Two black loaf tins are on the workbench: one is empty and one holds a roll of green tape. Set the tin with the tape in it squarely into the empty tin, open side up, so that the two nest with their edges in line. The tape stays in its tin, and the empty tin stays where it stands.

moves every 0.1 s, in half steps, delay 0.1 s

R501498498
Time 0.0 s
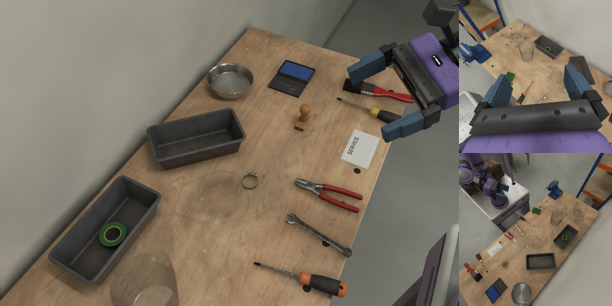C552 R548594347413545482472482594094e643526277

R490502498
R470508497
R444518498504496502500
R419528498506492501500
R404536497511488501500
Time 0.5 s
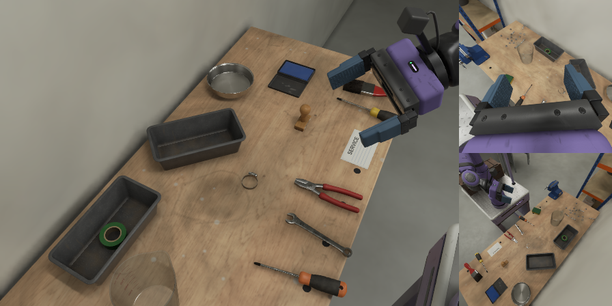C552 R536598346413545481469480593094e636524285

R398544496514484502500
R398550496516482503500
R397554498516480503500
R400558497516480503500
R402562498516480503500
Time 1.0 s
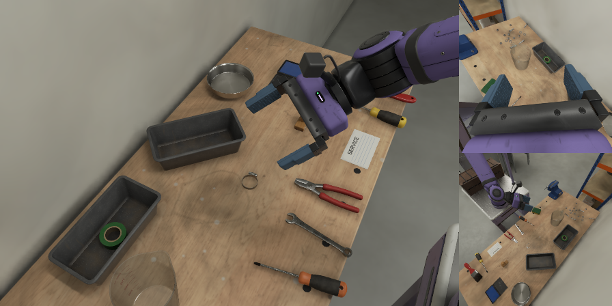C552 R507612345416547472454466582094e610524304

R402566496516480503500
R407568496518480504500
R410570498518480504500
R412574499516480503500
R413578497516480503500
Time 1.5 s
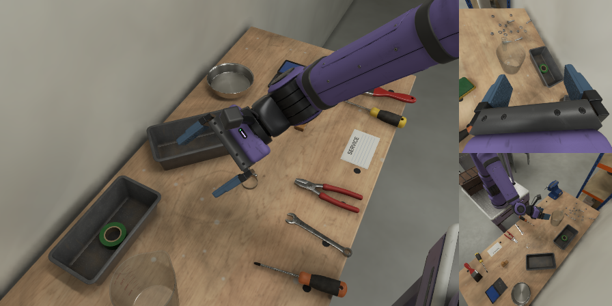C552 R481632344421549464441453566094e581534320

R419578498516482503500
R421584498516482503500
R426588498518480504500
R430592498516480503500
R435596498514482502500
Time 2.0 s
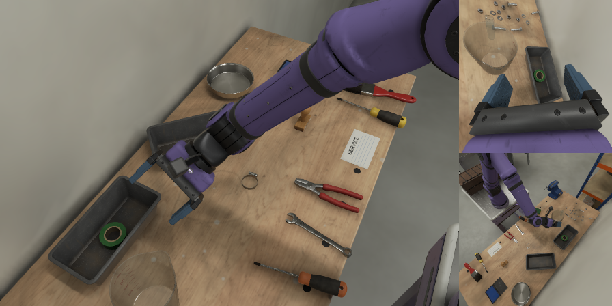C552 R459657343427553457432443545094e556552330

R445592499513488501500
R453588500508492502500
R465572499
R478548499502500501500
R490526498
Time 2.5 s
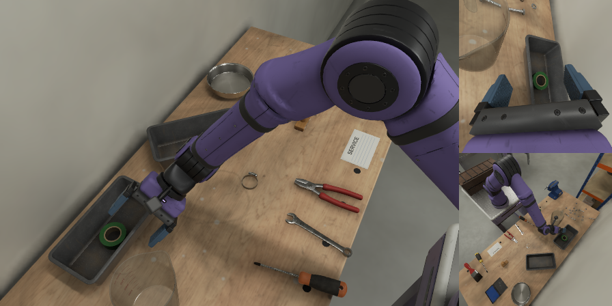C552 R447678343429555455430439537094e541569336

R498508499
hold
hold
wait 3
R503494499
hold
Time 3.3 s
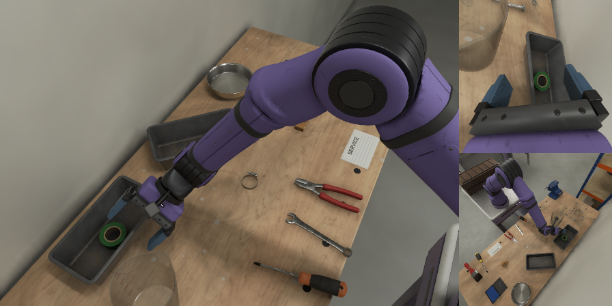C552 R447679343429555456430439537094e540570336

hold
R501502498500500500460
R497516496500502500460
R495530497500504500460
R488540501500504500469
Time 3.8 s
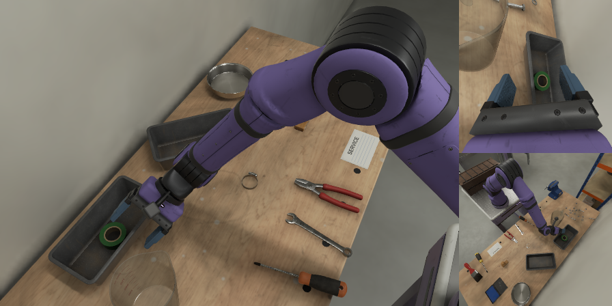C552 R446682343429555457430439538058e539572337

R484544506e473538505
R487534505500502500500
R492516503
R496504503
hold
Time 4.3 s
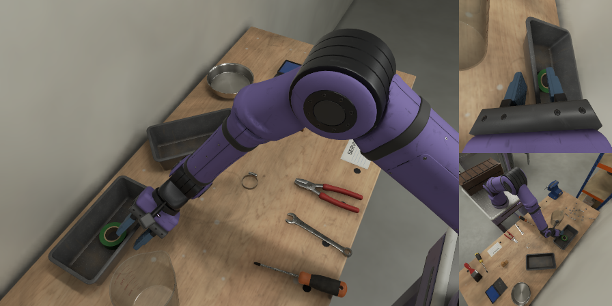C552 R443690344428555458431439539038e534579338

hold
R503498499500500500462
hold
R501498498
hold
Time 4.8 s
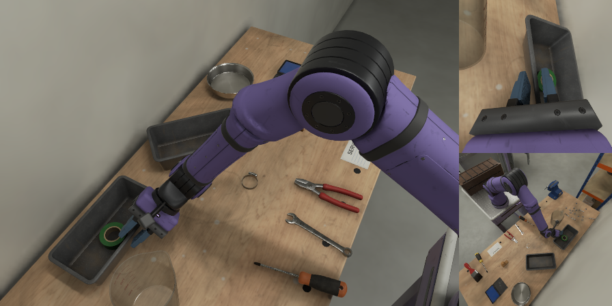C552 R443691344428555458431439539011e534579338

R501496498
hold
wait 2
R502478501
R501458503501500503500
R506430505
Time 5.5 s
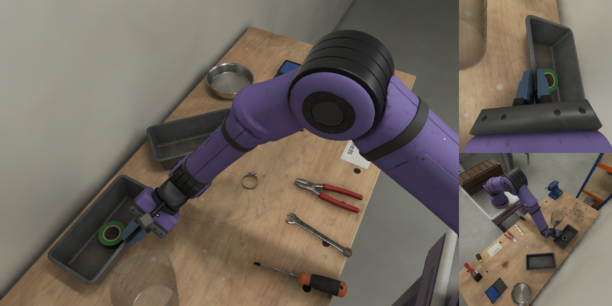C552 R443688344428556458430440539010e536576337

R515412511503500504500
R525410527503508504500
R534424545501516503500
R546444566501526503500
R554464583501534503500
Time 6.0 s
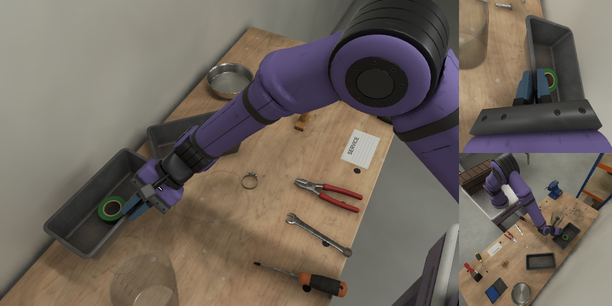C552 R449668352425555464434439544010e548561336

R560482592499538502500e532476511
R559494590499536502500
R559500592502536501500
R558500593502536501500
R559498596502536501500
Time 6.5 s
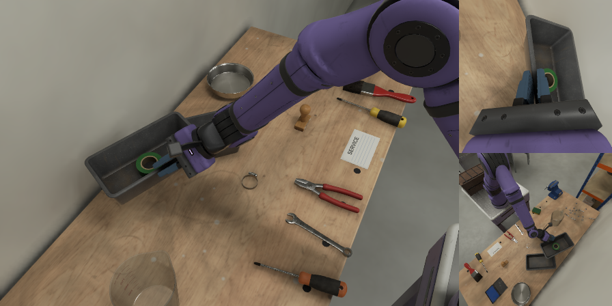C552 R464666378417555493454439565010e555557340

R556500593502536501500
R554502592501530503500
R549502580501522503500
R539500563
R524498538502504501500
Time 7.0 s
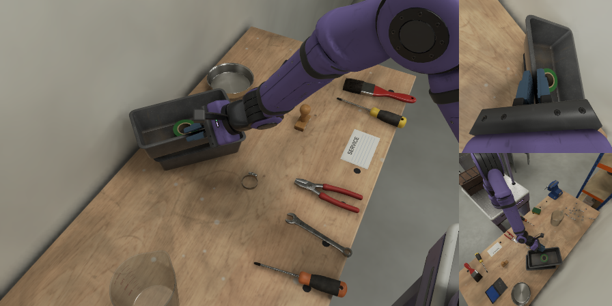C552 R478667403418555516474440575010e559558346

R512498517
R505496504504500502500
hold
hold
hold
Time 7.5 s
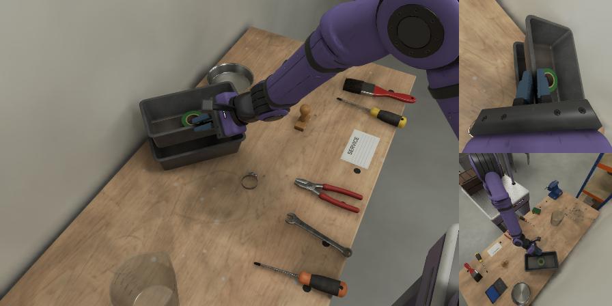C552 R480668407418554516475439575010e559558347

hold
R500496496
hold
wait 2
R503510499
R504528497500502500500
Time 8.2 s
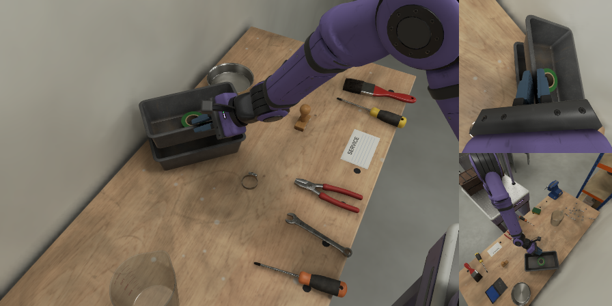C552 R479668406418554516474439575010e558559347

R504546497498502499500
R504552497498502499500
R503548499
R501536498
R503522499
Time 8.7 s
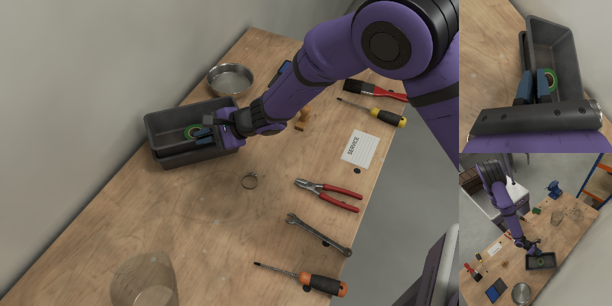C552 R480681406419556516475441577010e553567351

R504512497
R501502498
hold
hold
hold
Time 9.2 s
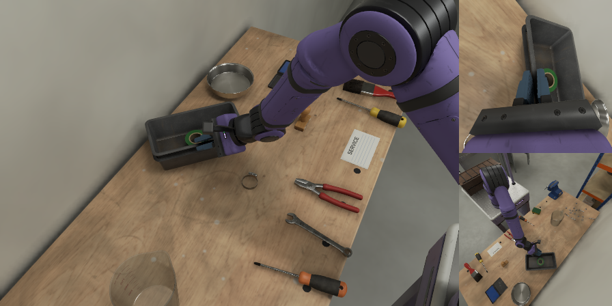C552 R480685406419556516475441577010e552568352

hold
hold
R502494501
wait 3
R503496499500500500510
R503496499500500500506
hold
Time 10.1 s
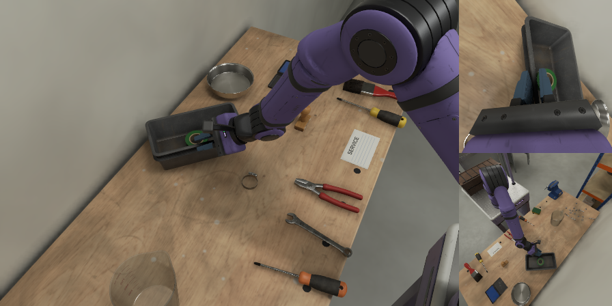C552 R480684407419556516475442577016e552568352

hold
R501494494
R502486490
R508472484500500500513
R511460476
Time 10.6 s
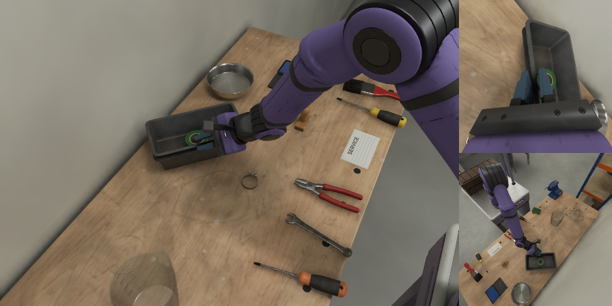C552 R481681405419556516475441577022e553566350

R521446474500500500536
R533434476
R542428480500500500533
R542432480
R534444483500500500515
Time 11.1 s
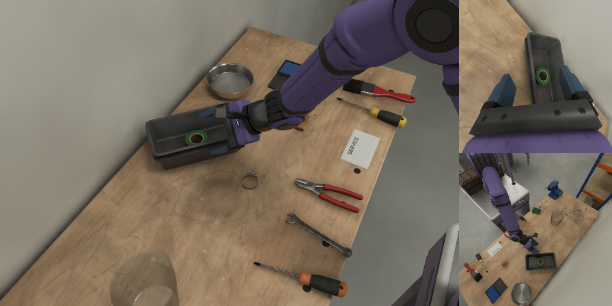C552 R489665399419556516475441577083e565551342

R526458488
R517474492
hold
hold
hold
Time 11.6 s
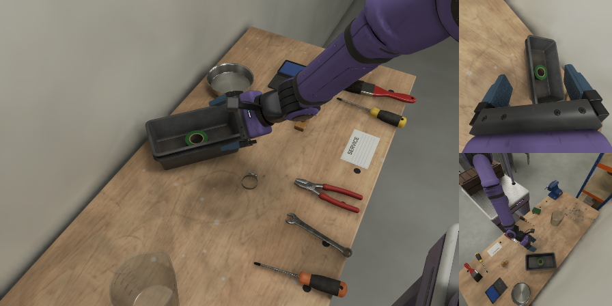C552 R493659398419556516475442577094e569547339

R501496498
hold
hold
hold
hold
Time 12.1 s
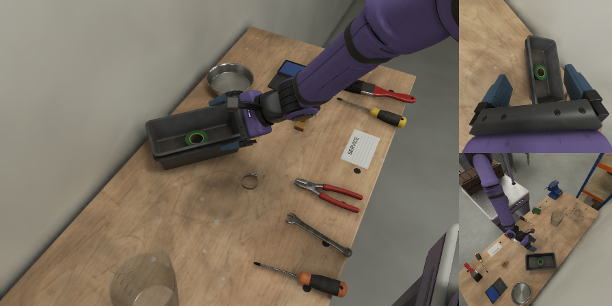C552 R493659398419556516475442577094e569547339

hold
hold
hold
hold
hold
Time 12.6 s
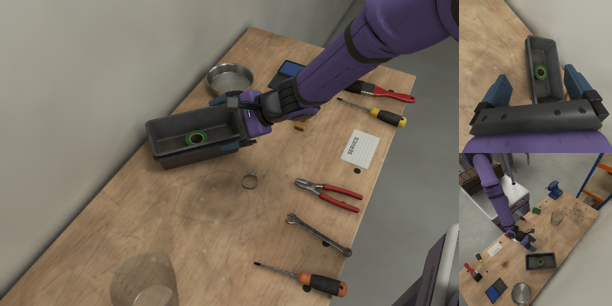C552 R493659398419556516475442577094e569547339

done
